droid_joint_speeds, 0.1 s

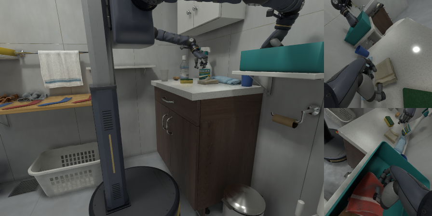R joints 73 46 -70 66 93 -85 -67, 594 -332 996, -3 -32 -95, 8 94 -32, 0, tips 17 35 106, 19 57 106, 6 45 63, -10 43 56, -22 42 51. L joints 84 44 -102 82 119 -48 -65, 579 168 962, 11 1 -99, -8 100 0, 24, tips 17 -20 106, 16 -75 108, 6 -43 74, -10 -40 66, -22 -39 59. Torso joints 770. Base. Camera -162 -812 1000, 38 89 -26, 91 -41 -3

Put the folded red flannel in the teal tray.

[-0.16, 0.03, 0.11, -0.04, 0.15, 0.15, -0.16, 1.00, 0.000, 0.000, 0.000, 0.000, 0.000, 0.000, 0.000, 0.000, 0.000, 0.000, 0.000, 0.000, 0.000, 0.000, 0.000, 0.00, 0.00, 0.00, 0.01, 0.00, 0.00, 0.00, 0.74, 0.000, 0.000, 0.000, 0.000, 0.000, 0.000, 0.000, 0.000, 0.000, 0.000, 0.000, 0.000, 0.000, 0.000, 0.000, 0.000, 0.000, 0.000, 0.00]
